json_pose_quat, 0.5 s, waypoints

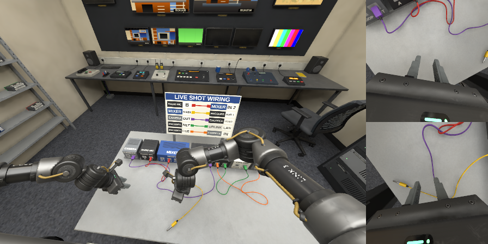R 350 54 108, 4 16 -99, 98 -21 0, 35. L 366 331 131, 28 -25 -93, -64 -77 1, 32. Base. Camera 133 8 800, 74 7 -67, 9 -100 0
{"right": {"position": [0.350, 0.054, 0.108], "rotation": [0.051, -0.776, -0.625, -0.067], "gripper": 0.035}, "left": {"position": [0.366, 0.331, 0.131], "rotation": [0.070, 0.923, -0.336, 0.176], "gripper": 0.032}, "base": [0.000, 0.000, 0.000]}

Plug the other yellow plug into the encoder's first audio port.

{"right": {"position": [0.263, 0.060, 0.089], "rotation": [0.075, -0.498, -0.863, -0.039]}, "left": {"position": [0.366, 0.332, 0.131]}}
